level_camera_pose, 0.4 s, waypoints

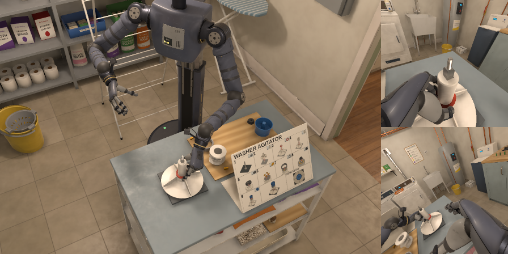R -265 1165 1233, 84 47 -27, -30 0 -95, 96, tips 15 -12 123, 21 106 124, 4 106 125, -13 107 122, -28 104 102. L -15 1366 981, -61 79 -8, -23 -8 97, 31, tips 17 -21 124, 15 -89 126, 6 -45 63, -10 -43 56, -22 -42 51. Base. Camera 1455, 1 73 68, 100 -2 0
R434791558584547473470500405096t500500500i500500500m500500500r500500500l500500500 L496842495439579492477492597031t500500500i500500500m500500500r500500500l500500500 B500500500

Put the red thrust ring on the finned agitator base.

L497841495439579492477492597043t499514500i500493500m500501505r500502503l500501502
